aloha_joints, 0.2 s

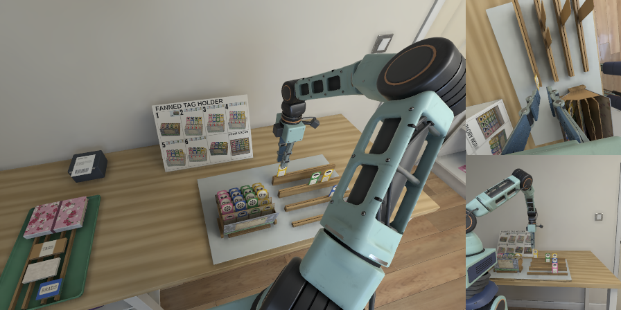R joints 56 50 47 93 -43 58 -84, 510 -218 176, -4 0 -100, -100 0 4, 20. Torso joints 444. Base. Head -15 45. Camera -1 114 783, 68 -18 -71, -26 -97 0
[0.978, 0.881, 0.829, 1.626, -0.747, 1.017, -1.462, 0.14, 0.444, 0.000, 0.000, 0.000, -0.262, 0.787]

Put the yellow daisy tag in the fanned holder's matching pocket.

[0.984, 0.907, 0.817, 1.596, -0.763, 0.985, -1.484, 0.14, 0.444, 0.000, 0.000, 0.000, -0.261, 0.786]
